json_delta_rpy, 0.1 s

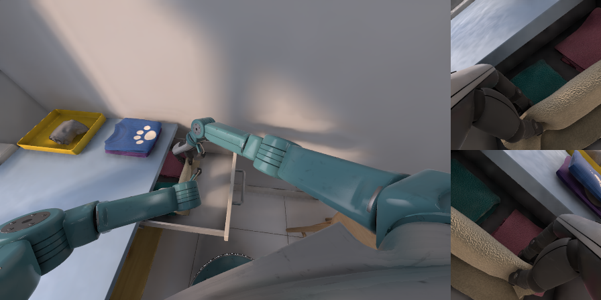R 589 9 634, -10 -1 -99, 45 89 -5, 6, tips 15 30 126, 21 51 126, 4 52 126. L 440 82 635, 11 -11 -99, -45 -89 5, 7, tips 15 -31 126, 22 -52 126, 4 -52 127. Base. Head -20 54. Camera 181 -25 1246, 55 -20 -81, -34 -94 0

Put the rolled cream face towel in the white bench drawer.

{"right": {"position": {"x": -1.1, "y": -1.6, "z": 0.0}, "rotation": {"roll": 2.3, "pitch": -1.1, "yaw": 0.0}, "grip": 0.00}, "left": {"position": {"x": -1.5, "y": -2.5, "z": 0.0}, "rotation": {"roll": 2.0, "pitch": -1.0, "yaw": 0.0}, "grip": 0.00}}
